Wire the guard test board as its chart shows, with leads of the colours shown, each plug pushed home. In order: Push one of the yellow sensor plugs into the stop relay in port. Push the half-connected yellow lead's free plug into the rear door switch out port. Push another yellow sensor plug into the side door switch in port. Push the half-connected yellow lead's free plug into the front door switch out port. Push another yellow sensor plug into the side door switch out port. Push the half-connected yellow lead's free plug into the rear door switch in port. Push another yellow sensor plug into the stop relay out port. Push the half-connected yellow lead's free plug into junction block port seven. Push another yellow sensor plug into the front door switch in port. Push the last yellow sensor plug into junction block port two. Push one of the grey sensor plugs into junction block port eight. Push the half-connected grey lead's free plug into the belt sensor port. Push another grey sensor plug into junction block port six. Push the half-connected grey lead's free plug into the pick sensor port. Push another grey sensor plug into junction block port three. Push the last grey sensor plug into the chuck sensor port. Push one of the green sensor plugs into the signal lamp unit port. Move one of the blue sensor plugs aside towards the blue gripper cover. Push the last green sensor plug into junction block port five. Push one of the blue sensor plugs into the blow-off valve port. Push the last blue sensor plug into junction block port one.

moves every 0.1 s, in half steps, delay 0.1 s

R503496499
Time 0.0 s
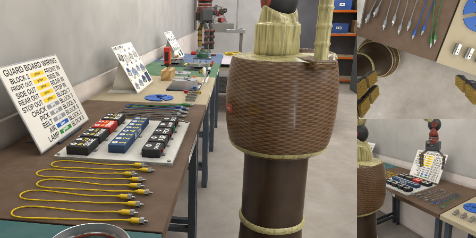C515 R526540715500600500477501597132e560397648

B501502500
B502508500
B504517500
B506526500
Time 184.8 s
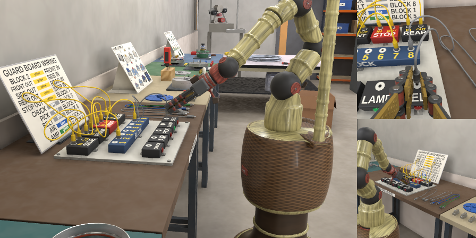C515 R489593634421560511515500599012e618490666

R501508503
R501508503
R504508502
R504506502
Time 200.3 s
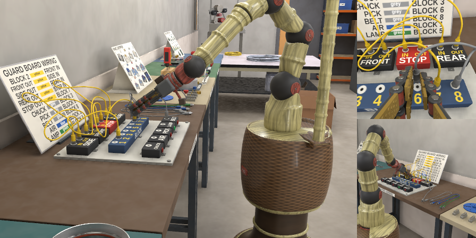C515 R456590613421560511514500599012e584486647

R502516501
R503508504
R503506504
R503508504
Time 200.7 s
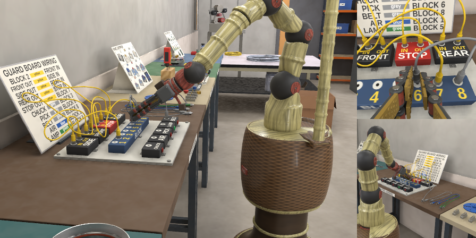C515 R456595613421560512514500599012e582488646

R502508501
hold
hold
R501504503
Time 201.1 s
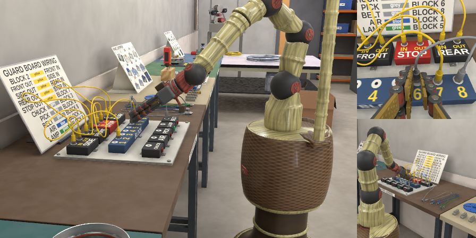C515 R456596613421560512515500599012e582489646

hold
hold
R504510502
R504518502
R504524502
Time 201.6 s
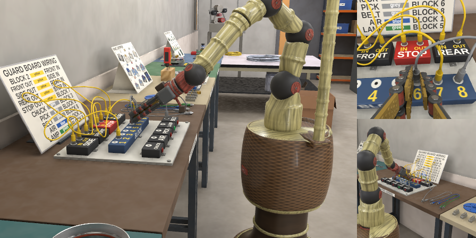C515 R456596613420559512515500599012e582489646

R504528502
hold
hold
R504510502
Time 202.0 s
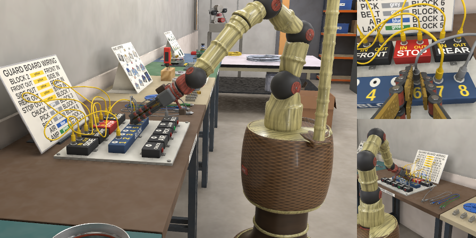C515 R456598613419558512515500599012e581491645

R501502503
R501498503
R501494503
hold
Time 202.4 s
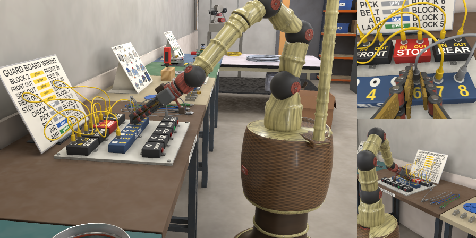C515 R456598613421560512515500599012e581490646

hold
R502494501500500500512
hold
hold
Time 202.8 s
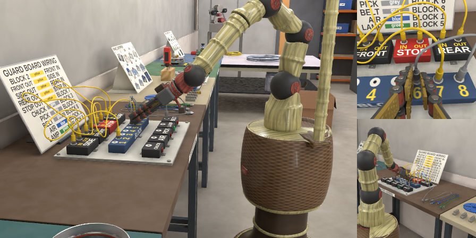C515 R456597613421560512515500599012e581490646

hold
hold
hold
R503496504
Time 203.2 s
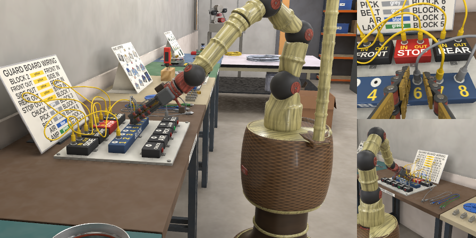C515 R456597612421560512515500599024e582490646

R510488503
R521478500
R533464498
R538452498
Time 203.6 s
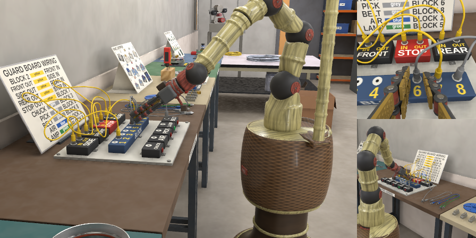C515 R458595612421560512514500599024e583488646

R533440498499502493500
R524438497501504485500
R513440498502504480500
R509450500501504478500
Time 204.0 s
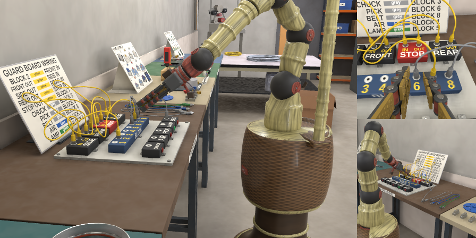C515 R464583611425565513516498599024e590481649

R506454506499506477500
R508456514499506477500
R511462526500504475500
R514468537498504474500
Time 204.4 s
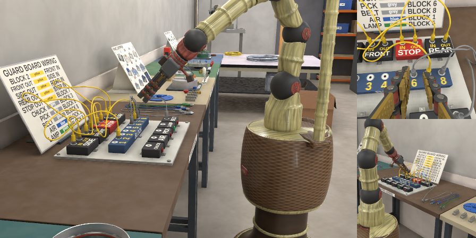C515 R466574613436576515519496598024e590474650

R512480548498504471500
R513488555496502470500
R513500564494502465500
R514504569494500465500
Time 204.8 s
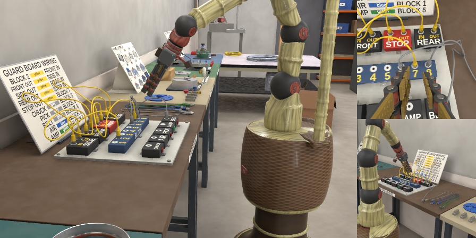C515 R468571622453587515519494598024e590470652

R514510574493498462500
R515512577492496461500
R514512578490496460500
R514514578489492462500
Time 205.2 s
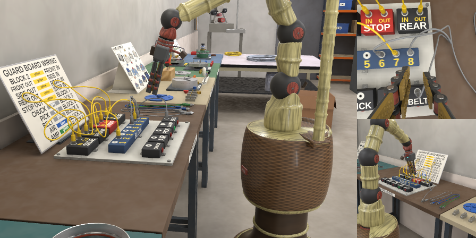C515 R471573637477597509516495599024e584470655

R514514578487490461500
R515514577487488461500
R513514576488486464500
R513514576488484464500
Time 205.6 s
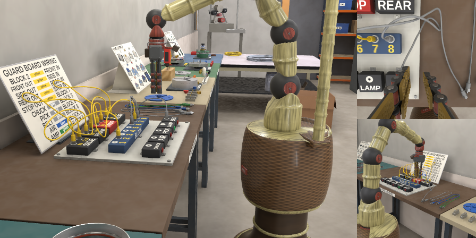C515 R474577652504600499508501600024e572473659

R516516575490484465500
R515516572490482465500
R514516569489480466500
R513516569489480466500
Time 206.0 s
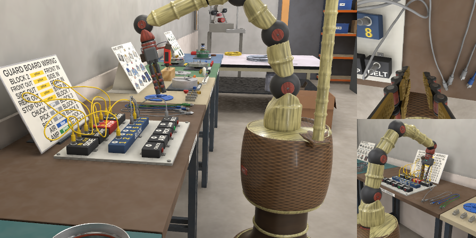C515 R476580667529595492496509600024e558479665

R514520565489480466500
R515526563490480465500
R516536554490478465500
R514548544491480467500
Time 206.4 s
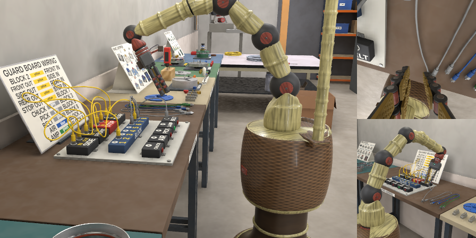C515 R479585680552585490486520597024e543488672

R511556522495484477500
R509556505498490487500
R507534495500496496500
hold
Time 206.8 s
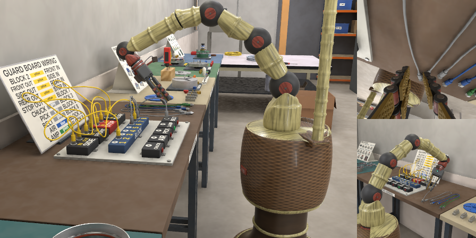C515 R480596684564576492480527594024e532499675

hold
hold
hold
hold
R503496495
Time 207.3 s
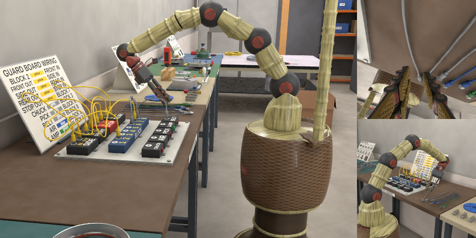C515 R481597684564576492480527594024e531500675

hold
R503496495
hold
hold
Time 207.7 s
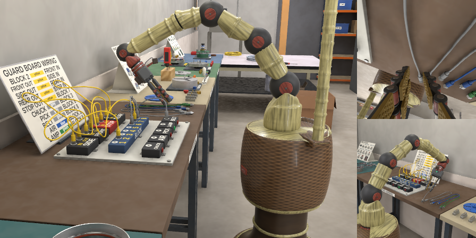C515 R481596684564576492480527594024e531500675

hold
R515498501500498500500
R528502506500496500500
R546504512500494500500
R557504513500492500500
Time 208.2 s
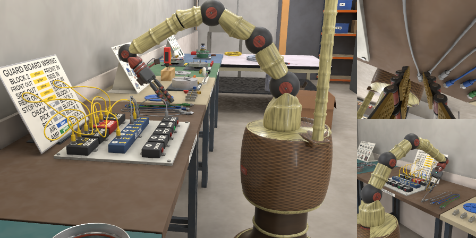C515 R484597685565576493479527594024e533499675

R563504514500492500500
R562504516500492500500
R561504518500492500500
R562508516500492500500
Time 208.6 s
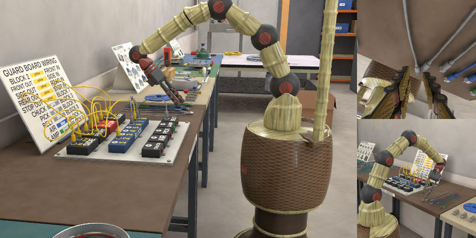C515 R496599688565576496473527592024e540493675

R559512512500492500500
R554518509500492500500
R538522502500494500500
R523524496501496498500
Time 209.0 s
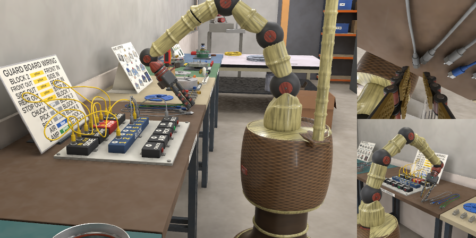C515 R508602691565576500468528591024e547489675

R508522493
R504518493500498500500
R505510491
R507504488
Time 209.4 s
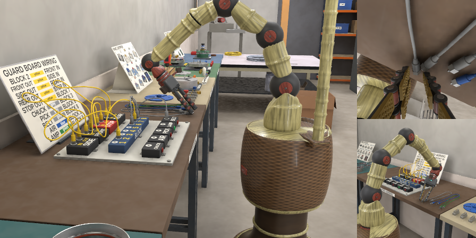C515 R509607690566575501467528590024e546490675

R507500483
R507498479
R503496479
R497496480
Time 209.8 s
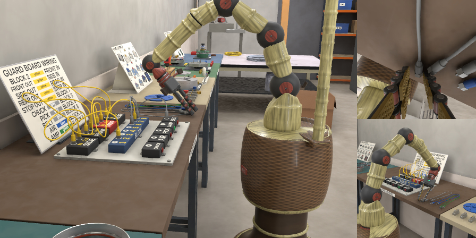C515 R510608686565576501467528590024e546489673

R490498485
R485498490
R485496494
R487496495
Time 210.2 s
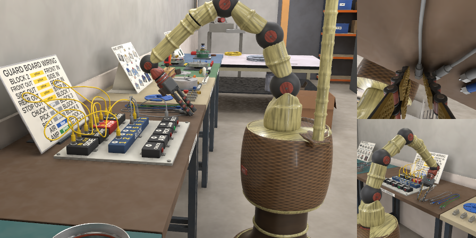C515 R508608683566576501467528590024e545490672

hold
hold
hold
hold
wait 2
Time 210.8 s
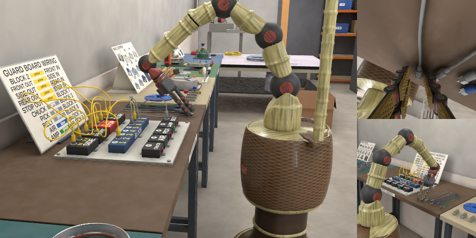C515 R506608683565576501467528590024e544491672

R495498497
R489498494
R491500495
R497502496
R501502498
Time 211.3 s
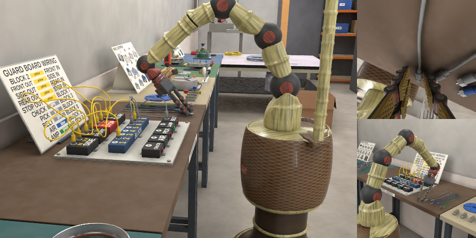C515 R505608682566575501467528590024e543492671

hold
hold
R501502498499500502476
hold
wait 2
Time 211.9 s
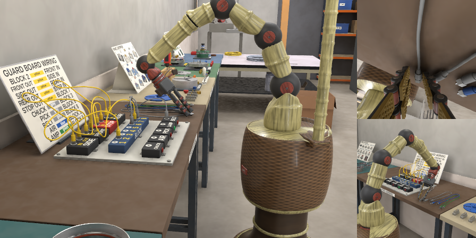C515 R505608683565576501467527590024e542492671

hold
hold
hold
hold
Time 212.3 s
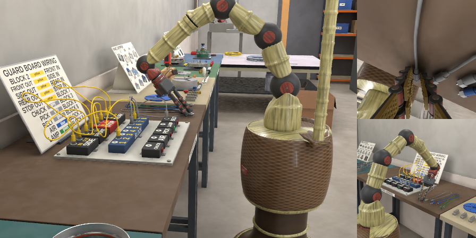C515 R505608682566576501467528590013e542492671

hold
hold
hold
hold
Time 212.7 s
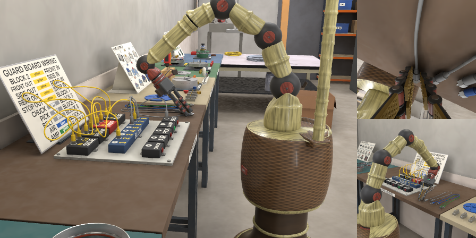C515 R505608682566576501467528590012e542492671

R500474496503502504500
R500444491504502509500
R501414482506504522500
R503402474508506532500
